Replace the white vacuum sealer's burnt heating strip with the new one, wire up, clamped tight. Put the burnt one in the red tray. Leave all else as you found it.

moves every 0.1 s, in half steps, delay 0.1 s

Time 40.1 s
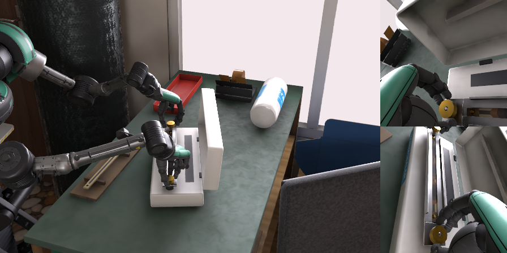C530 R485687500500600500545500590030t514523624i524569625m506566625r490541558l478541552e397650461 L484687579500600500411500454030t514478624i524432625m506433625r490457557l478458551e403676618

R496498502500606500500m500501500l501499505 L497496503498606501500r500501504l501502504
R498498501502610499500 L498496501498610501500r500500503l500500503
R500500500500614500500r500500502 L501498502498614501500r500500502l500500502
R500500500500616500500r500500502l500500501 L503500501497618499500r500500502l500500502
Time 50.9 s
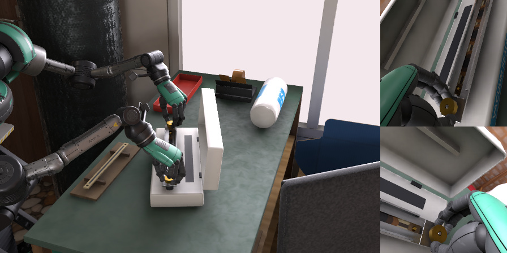C530 R485687500500600499600500501019t516528624i524564626m506559626r491540560l479539554e391655454 L484687579499600500417500556018t514470624i524436625m506438625r490459558l479460553e399670636

R499500503504394500500i498487496m500491496r500501498l500501498 L499500498502394499500
R499498503504394500500 L499500498500392500500
R499498503503394501500 L501500497500392500500m500507497r499499499l500499499
R499498503502410499500t502515496r499501499l500501499 L501500497502410499500
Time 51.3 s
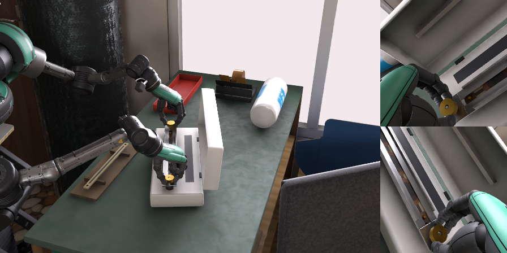C530 R485687500500600499579500561018t514529624i524563626m507560626r491541558l479540552e391654453 L483687579500600499400500494018t514471624i524436625m506439625r490459557l478459551e399672632

R496496502503446501500 L499498498502446499500
R496496502501476502500 L500496500503476501500
R496494502501488502500m499491496r500501499l500501499 L500496500501488502500
R496494500501490502500 L499494498500490500500t503482495i499506498m499505498r500499499
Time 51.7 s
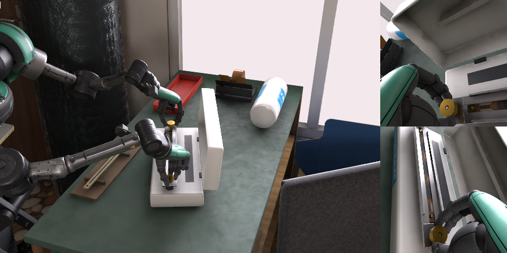C530 R485687500501600499553500585019t514528624i524562626m507560625r490541557l478541552e395652459 L483687579500600500408500460018t514472624i523437625m507439625r490458556l478458551e403673624

R497494499501490502500 L499492498500492500500
R497494499501492502500t504516495i498489496r500501499 L501494497500494500500
L502496499
hold
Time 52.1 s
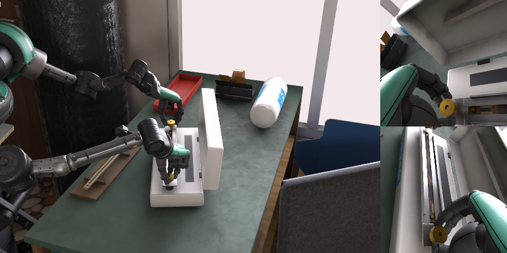C530 R485686500501600500547500588018t514528624i524563626m506560625r490543556l478542551e396651460 L483686579500600499411500454018t514471624i523437625m506439625r490457556l478458551e404673622

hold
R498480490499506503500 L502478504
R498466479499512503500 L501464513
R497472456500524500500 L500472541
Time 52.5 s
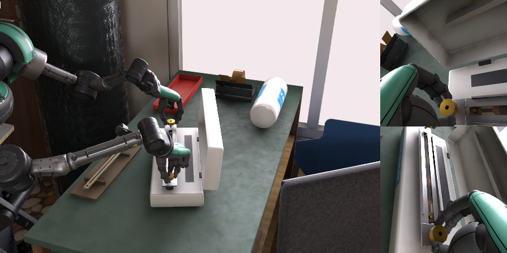C530 R485684500500600500549500587018t515529624i525564626m506560625r490543556l478542551e396650460 L483684580500600499411500455018t514472624i523437625m506440625r490457556l478458551e404673622

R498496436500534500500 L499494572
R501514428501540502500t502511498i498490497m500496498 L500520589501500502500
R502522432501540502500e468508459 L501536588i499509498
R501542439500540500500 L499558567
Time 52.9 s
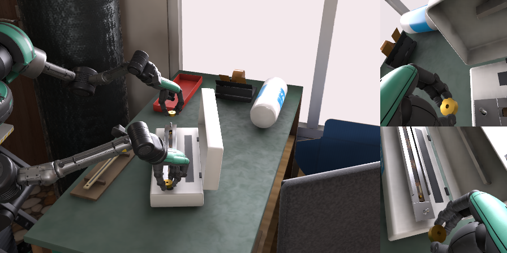C530 R485683487500600500568500573018t516527624i524562626m506558625r490543556l478542551e392651452 L483685594500600500411500454018t515470624i524435625m506439625r490457556l478458551e401672629

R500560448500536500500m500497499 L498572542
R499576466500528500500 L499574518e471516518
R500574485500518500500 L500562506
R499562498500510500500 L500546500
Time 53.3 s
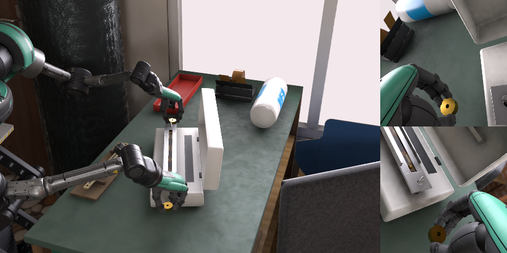C530 R485696478500600500583500556018t516527625i524562626m506558625r490543556l478542551e386655447 L483698602500600500411500455018t515470624i524435626m506439625r490457556l478458551e393676636

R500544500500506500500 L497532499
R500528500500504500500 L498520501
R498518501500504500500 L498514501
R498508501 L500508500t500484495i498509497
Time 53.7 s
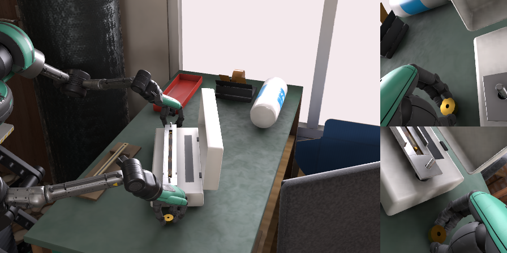C530 R485705478500600500585500552018t516527625i524562626m506558625r490543556l478542551e384659448 L483705602500600500411500454018t515470624i524435626m506439625r490457556l478458551e391677636

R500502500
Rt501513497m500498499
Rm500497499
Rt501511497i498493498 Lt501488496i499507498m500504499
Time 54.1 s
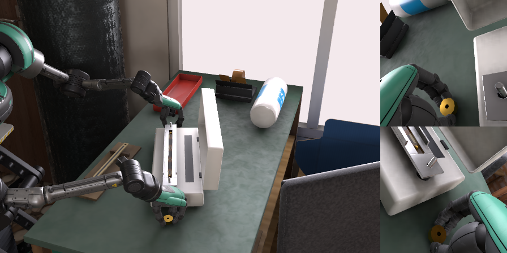C530 R485705478500600500586500552018t516527625i524562626m506558625r490543556l478542551e384660448 L483705602500600500411500455018t515470624i523436625m506439625r490457556l478458551e391678636

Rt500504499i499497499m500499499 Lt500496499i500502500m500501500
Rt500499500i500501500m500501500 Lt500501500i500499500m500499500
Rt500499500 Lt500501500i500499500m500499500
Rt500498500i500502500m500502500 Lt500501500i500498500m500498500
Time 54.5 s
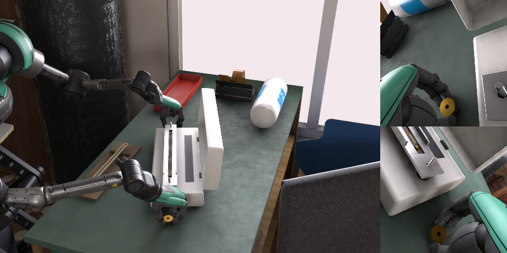C530 R485705478500600500586500552021t516526624i524563626m506559625r490543556l478542551e384660448 L483705602500600500411500455021t514472624i523435625m505438625r490457556l478458551e391678636

Rt500497500i500503500m500503500 Lt500502500i500497500m500497500
Rt500494500i500507500m500508500r500499502l500499501 Lt500505500i500493500m500492500r500501501l500501501
Rt500489500i500513500m500514500l501498504 Lt500510500i500489500m500490500r500501502
Rt500489500i500513500r500500505l500499503 Lt501511500i500488500m501491500r500500505l501502505
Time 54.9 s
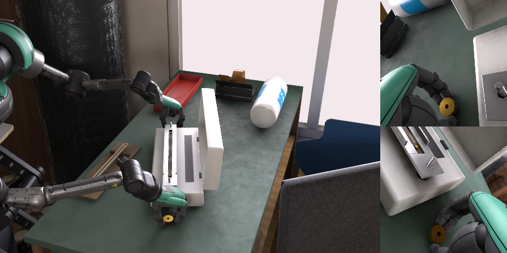C530 R485705478500600500586500552034t516520624i524570625m506568625r490542557l478541552e384660448 L483705602500600500411500455031t514476624i523429625m506431625r490458557l478459551e391678636

Rt500492499i500510499r500499503l501498505 Lt501509500i500490500m501493500r500501504l501501503
Rt499496500r500499506l500500503 Lr500501507l501501506
R500500500t500504500i500501500r500499506l501499505 L500500500t500499501m500497501
R500496500t500509500i500498501m500499500 L500498500t500497500r500501504l500501504
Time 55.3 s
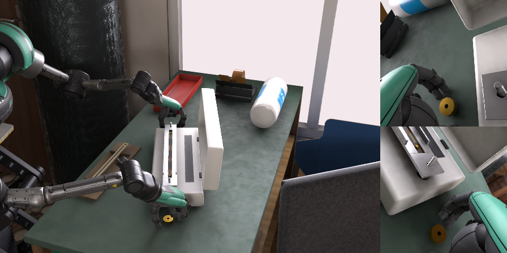C530 R485706478500600500586500552049t515513624i524579624m506574625r490541563l478540557e384660448 L483705602500600500411500455047t515485624i523421625m506425625r490459563l479460557e391678636

R500488500t501516498i499494500m500495499r500500499l501500500 L500488500t500496500i500503500m500500501
R502478499t501515498i499493500m500494499 L500480500t500495500m500504500
R500472500t500506499i500497500m500499500l500500498 L500472500i500504500
R498468501t499492501i500504500m500507501r500500501l500500501 L500468500i500504501
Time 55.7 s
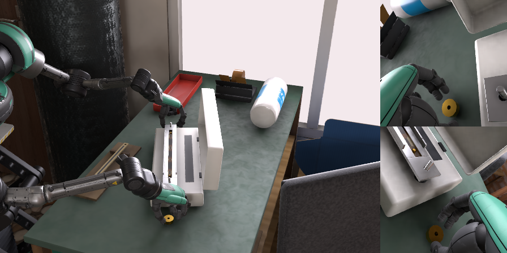C530 R486703478500600500586500552027t516529623i523573625m506569624r490541563l479540558e384659447 L483703602500600500411500454040t515480624i523423625m506426625r490460566l478461560e392677636

R499450503501502497500t499484502i501508500m500512501r500500502 L500450500503500497500i500504500
R500428506502504495500t499486502 L499428498504502494500i500504500
R497406508504504490500r500500502l500499501 L497406499504504490500t500494499m500503500l501500499
R495396509506506489500t500497500e493470477 L497396499504504490500t500499500m500501500l501500500
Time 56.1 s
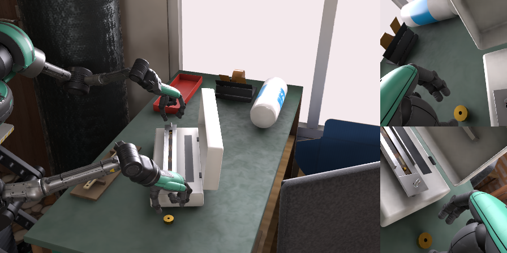C530 R485691479502600501587497550051t515514625i524580625m506580625r490541565l479540559e384656446 L483691602503600501411503455035t515478624i523428625m506428625r490460566l478461560e394675637

R496390510505508487500e495468478 L498390501505504487500
R498390512505508487500e498468484 L498390501507504486500m500499500
R497396514508508488500 L497396499507504486500
R498400520508508488500 L499402498506506489500
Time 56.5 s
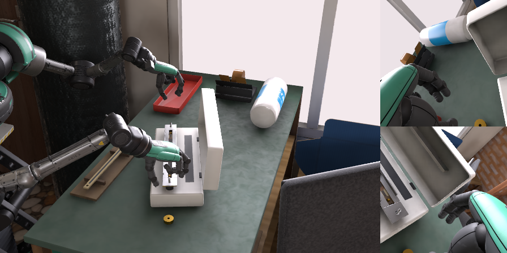C530 R485669481512599505588487545053t515513625i524581625m506581625r490540566l479539560e383650441 L483669602513599506410514458033t515477624i523428625m506429625r490460566l479461559e398669637

R497422540505510491500 L498422496503508492500e520468501
R497444562503514497500 L496444495503508497500
R498472585501518502500 L495470493500510500500
R499488602499520503500 L497490493499512503500
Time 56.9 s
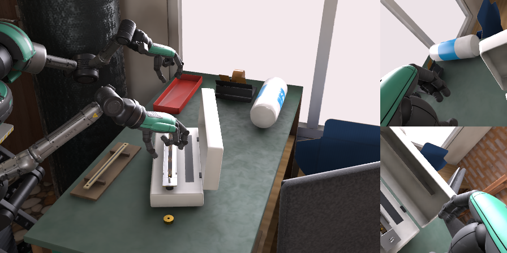C530 R485654490518598508591481537053t515513625i524581625m506581625r490540566l479539560e385646442 L483654601518598508409519463034t515477625i523428625m506429625r490460566l479461559e403663637

R500496610497520503500 L497498493498512505500
R499498613498520505500 L495500493498512505500
R498500611498522505500 L494498492498514505500
R497502609498522505500e543482573 L494500492498514505500
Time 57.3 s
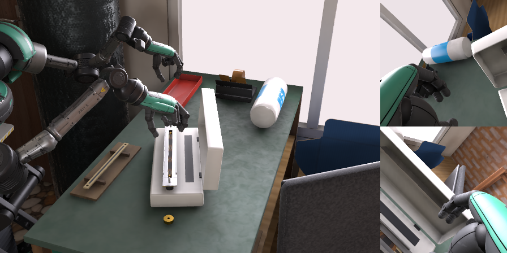C530 R484654515515599504597485521053t515513625i524581625m506581625r490540566l479539560e396644456 L482654599515599505405515473034t515477625i523428625m506429625r490460566l479461559e403662637

R498512600498520505500e536484572 L496508491498512505500
R501530586499518507500e528492568 L497522493499510507500
R501556566500514511500 L498540494497508510500
R500576548499512513500 L498554496496508512500
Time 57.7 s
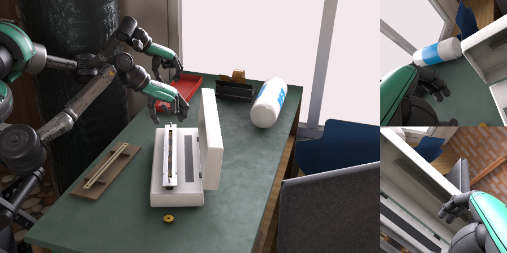C530 R484658532511599501599489510053t515513625i524581625m506581625r490540566l479539560e401642467 L481657598511599503403511479034t515477625i523428625m506429625r490460566l479461559e402663637

R500586530499510513500 L501560497497506514500
R502578521498508512500 L502556499496504512500
R502558514499506509500 L499542498497504510500
R499536509500504504500 L498524501
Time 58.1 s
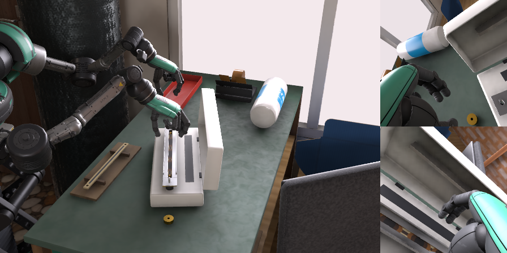C530 R484675539501600500600499503053t515513625i524581625m506581625r490540566l479539560e402647477 L481669597501600500401501483034t515477625i523428625m506429625r490460566l479461559e399667638

R497516503 L498510501
hold
R500498500
hold
hold
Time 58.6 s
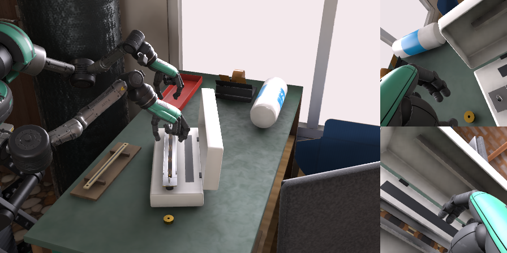C530 R484678539500600500600500502053t515513625i524581625m506581625r490540566l479539560e402648478 L481671597500600500401500484034t515477625i523428625m506429625r490460566l479461559e399668638

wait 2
R500498500 L497496499
hold
R500498500
hold
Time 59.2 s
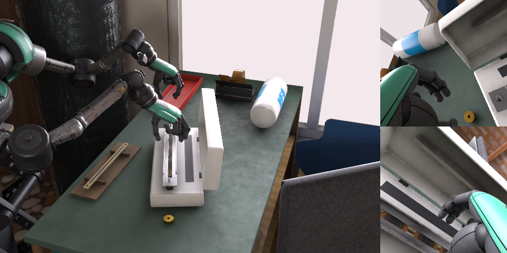C530 R484677539500600500600500502053t515513625i524581625m506581625r490540566l479539560e402648478 L481670597501600500401501484034t515477625i523428625m506429625r490460566l479461559e399668638

hold
R500520500t500501500m500499500 L500500500
R500540500
R499552498499502498500
R499546498
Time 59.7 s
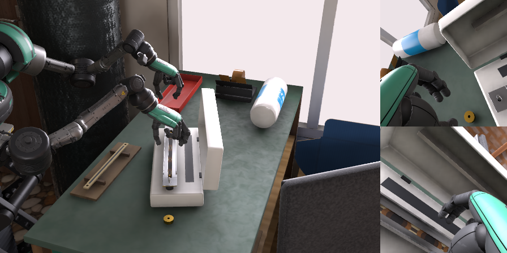C530 R484683539500600500600500502052t515513625i524581625m506580625r490540566l479539560e402650478 L481670597501600500401501484034t515477625i523428625m506429625r490460566l479461559e399668638

R499538498
R500526500e498506494
R500514500
hold
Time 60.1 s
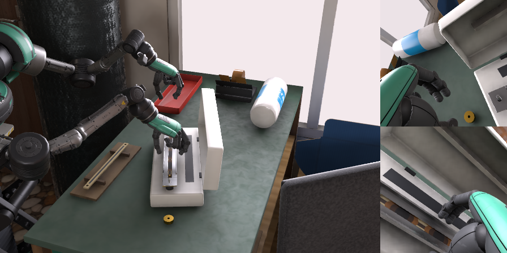C530 R484690539501600499600499501052t515513625i524581625m506580625r490540566l479539560e401653477 L481670597501600500401501484034t515477625i523428625m506429625r490460566l479461559e399668638

hold
Rt500503500i500497500m500498500
Rt500505500i500495500m500495500
Rt500505500
Rt500505500i500495501m500496501
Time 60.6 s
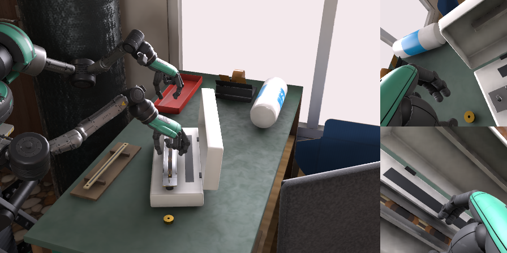C530 R484690539501600499600499501047t515516625i524578625m506578625r490540566l479539560e401653477 L481670597501600500401501484034t515477625i523428625m506429625r490460566l479461559e399668638

Rt500504500i500496501m500496501
Rt500504500i500495500m500495500
Rt500499500i500493500m500494500
Rt500502499i500497499m500498499
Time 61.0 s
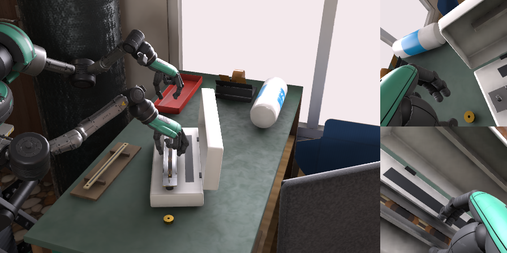C530 R484690539501600499600499501038t515520625i524573626m506573626r490540566l479539560e401653477 L481670597501600500401501484034t515477625i523428625m506429625r490460566l479461559e399668638

Rt501516496i499493498m500494497r500500498l500501499
Rt502530492i498488497m500488496r500500497l501500497
Rt503537487i498483495m499484494l501500497
R500496500t504535488i498482495r500500497l501501497
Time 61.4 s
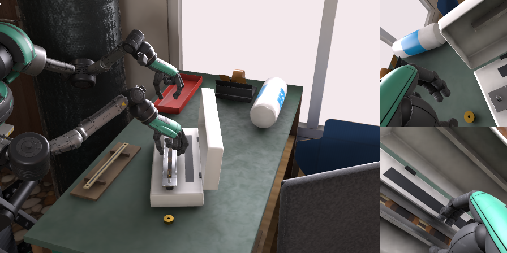C530 R484690539501600499600499501035t515522624i524571625m506571625r490540564l479539557e401653477 L481670597501600500401501484034t515477625i523428625m506429625r490460566l479461559e399668638

R499494498t504535488i498481495m499482494r500500497l501500497
R499488498l500500498
R500484500r500500497l500500498
R498482501
